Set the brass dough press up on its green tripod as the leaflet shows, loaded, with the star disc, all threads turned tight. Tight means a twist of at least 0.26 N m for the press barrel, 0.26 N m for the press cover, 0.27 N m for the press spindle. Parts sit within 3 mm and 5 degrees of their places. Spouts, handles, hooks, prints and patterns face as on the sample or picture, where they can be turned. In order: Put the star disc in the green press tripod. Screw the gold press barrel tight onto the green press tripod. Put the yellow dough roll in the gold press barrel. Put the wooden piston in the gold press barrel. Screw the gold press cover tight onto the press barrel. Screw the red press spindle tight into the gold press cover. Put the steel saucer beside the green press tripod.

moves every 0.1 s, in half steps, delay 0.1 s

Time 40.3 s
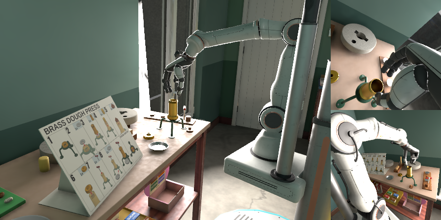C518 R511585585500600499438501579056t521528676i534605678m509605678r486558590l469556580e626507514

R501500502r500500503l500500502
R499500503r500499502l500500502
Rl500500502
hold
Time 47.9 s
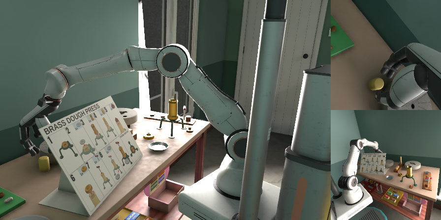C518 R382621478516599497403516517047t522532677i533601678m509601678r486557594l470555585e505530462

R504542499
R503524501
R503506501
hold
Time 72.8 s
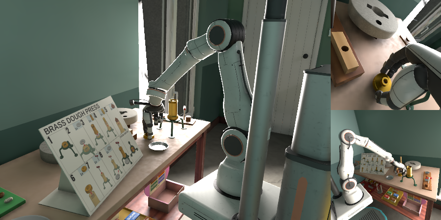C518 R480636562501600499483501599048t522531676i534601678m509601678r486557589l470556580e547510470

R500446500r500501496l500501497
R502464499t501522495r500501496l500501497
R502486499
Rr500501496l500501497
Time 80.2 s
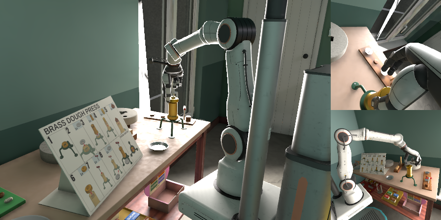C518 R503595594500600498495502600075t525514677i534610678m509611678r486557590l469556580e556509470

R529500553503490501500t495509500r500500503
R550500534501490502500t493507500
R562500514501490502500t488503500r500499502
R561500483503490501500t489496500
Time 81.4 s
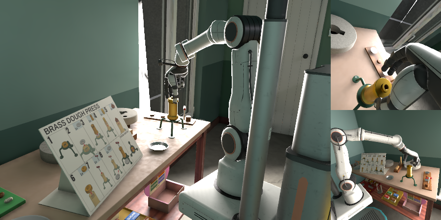C518 R505595589501600499476501597076t519513677i534611678m509611678r486557594l470555585e559508466

R463500549499492503500t504509500
R491500559501492502500t501510500
R516500559501492502500t497510499
R539498544501492502500t494507499
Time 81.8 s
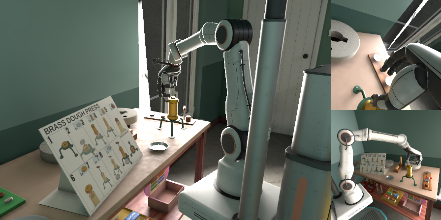C518 R500595598501600499471501596069t530521677i534611678m509611678r486557594l470555585e555510474

R558500526503490501500t489502499
R563500496503490501500t489496500
R556500472501490502500t492491501
R539500450500490500500t496488501
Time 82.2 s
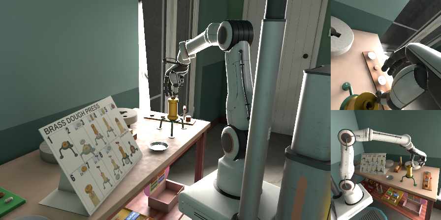C518 R511595602500600499466501594057t519532675i534611678m509611678r486557594l470555585e557510477

R518500437500492500500t500489501
R489498433500492500500t502491501
R462498441500492500500t503494501
R442500464499492498500t504497501
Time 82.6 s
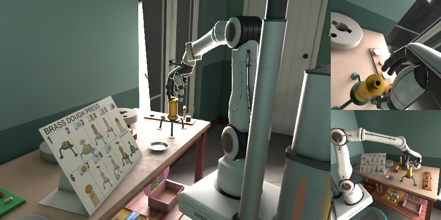C518 R513595589499600500459500591070t517519676i534611678m509611678r486557594l470555585e561508466

R432500493499492498500t503502500
R435500522497492499500t503504500
R450500544498492501500t502506499
R477500562501492502500t500507499
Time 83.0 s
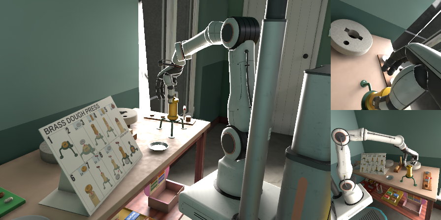C518 R499596589501600499454501589072t522517677i534611678m509611678r486557594l470555585e558508468

R504498567501492502500t498507499
R535498559501492502500
R557498541501490502500t494501500
R570498511501490502500t494496501
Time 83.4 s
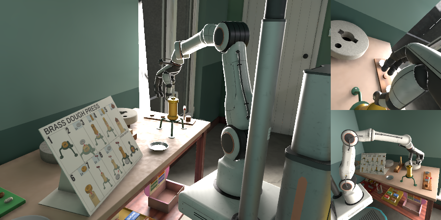C518 R501596602501600499449502586061t525529676i534611678m509611678r486557594l470555585e555512480

R570500482501492502500t495493501
R554500454501492502500t497491501
R533500434501492502500t500492501
R505498425500492500500t501494500
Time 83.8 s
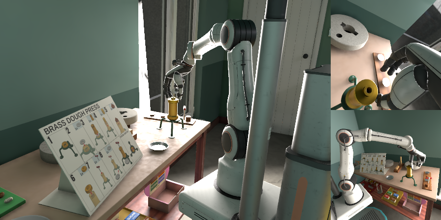C518 R513596597500600499443500582065t517524676i534611678m509611678r486557594l470555585e559510476

R487496424499494498500t503496500
R486498451499496498500t503500500
R496498483t502502500
hold
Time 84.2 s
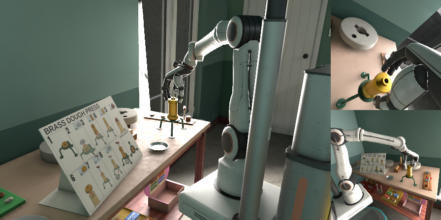C518 R511596584500600500440500580070t520520677i534611678m509611678r486557594l470555585e562507464

Rt501502500
hold
hold
Rt500505500i499495500m500495500
hold
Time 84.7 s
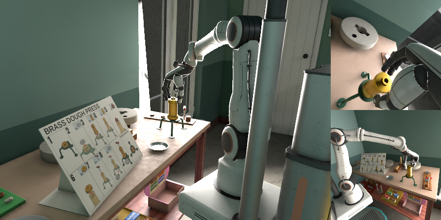C518 R511596585500600499440501580068t521522677i534611678m509611678r486557594l470555585e562507464

Rt500505500i500495500m500495500
Rt500504500i500495500m500495500
Rt500504500i500495500m500495500
Rt500504500i500495500m500495500
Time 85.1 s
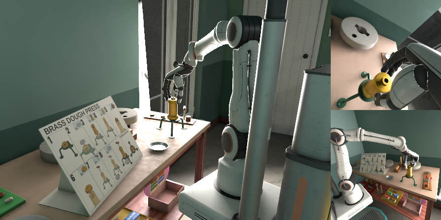C518 R511596585500600499440501580056t521527677i534605678m509605678r486557594l470555585e562507465

Rt500504500i500501500m500495500
Rt500500499i500499500m500499500
Rt500510498i499494499m499496498r500500498l500500498
Rt501520496i499489498m499491497r500500496l501500496
Rt502528494i499486497m499486496r500500496
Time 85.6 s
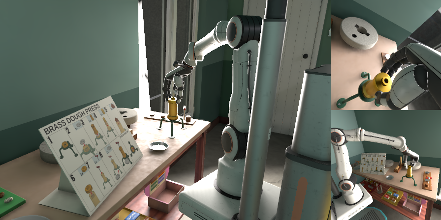C518 R511596585500600499440501580050t521531676i534602678m509601678r486557593l470555584e562507465

Rm500487496r500500496l501501496
R501498497500508500500t502527494i498485497m500486496r500500496l501501496
R501498497500524500500r500500496
R499498498500536500500r500501496l500501497
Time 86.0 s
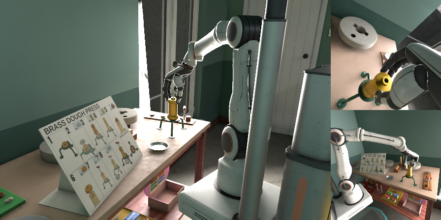C518 R511596585500600499444501583047t521532676i534601678m509601678r486557587l470556578e562507464

R499498498502538499500r499501496l500501497
R501498497502538499500
R501498497502540499500t503527493r499501496l500501497
R500498500500540500500
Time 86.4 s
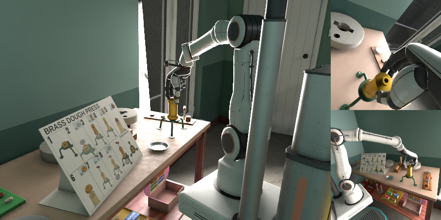C518 R511596585500600499469501595047t521532676i534601678m509601678r486557583l470557575e562507461

R500498500500540500500
R499498498502538499500r500502498l500501498
R499498498501538497500
R500498500501538497500
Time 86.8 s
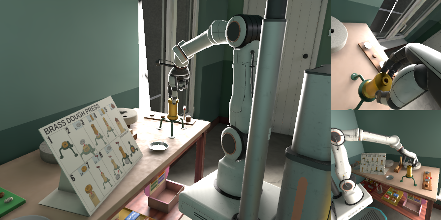C518 R511596584499600499498500600047t521532676i534601678m509601678r486559580l469559573e561507461

R500498500501540497500r500502499
R499498498500538500500
R499498498500538500500
R500498500499538498500
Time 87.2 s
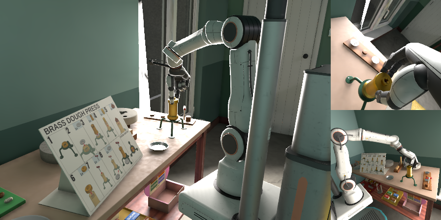C518 R511596584499600500527501596047t521532676i534601678m509600678r486561579l469559572e558507464

R500498500499540498500
R500498500499540498500
R499498498501538497500
R499498498499538498500
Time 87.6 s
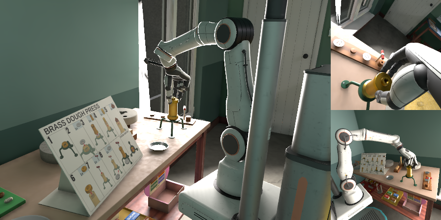C518 R511596585500600500554501584047t521532676i534601678m509600678r486561579l469559572e554509469

R500498500500538500500
R500498500500538500500
R500498500499538498500
R500498500499538498500
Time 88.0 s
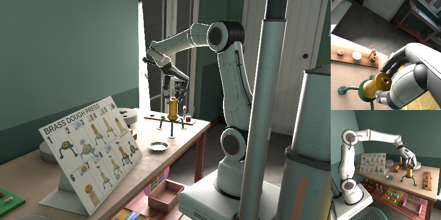C518 R511596585500600500576500565047t521532676i534601678m509600678r486561579l469559572e549511475

R500498500499538498500
R502498499499538498500
R502498499498540501500
R502498499498540501500
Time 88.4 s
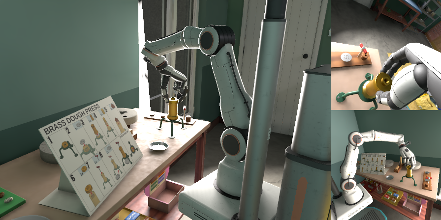C518 R511596585500600500591500541047t519532676i534601678m509601678r486561579l469559572e543515482

R502498499499540498500
R502498499499540498500t506527494
R502498499500538500500
R501500497498534501500t510527494m499485495
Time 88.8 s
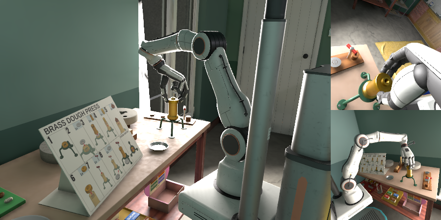C518 R511596585500600500599500513047t515532676i534600678m510602678r486561579l469559572e538520490

R502498499500496500500t514528494
R502498499
Rt515528493
hold
